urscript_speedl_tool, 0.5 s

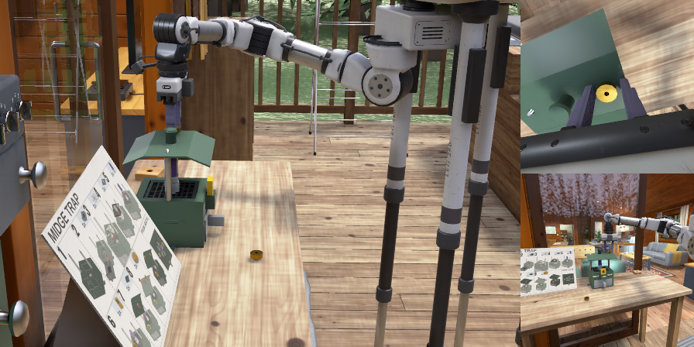R -191 470 1611, 0 100 -1, 12 1 99, 37. Base. Camera 1504, 0 34 94, 100 -1 0

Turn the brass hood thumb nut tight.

speedl(in_tool([0.000, 0.001, -0.001, -0.01, 0.01, -0.01]), a=5)
rq_move(255)
set_base([0.000, 0.000, 0.000])
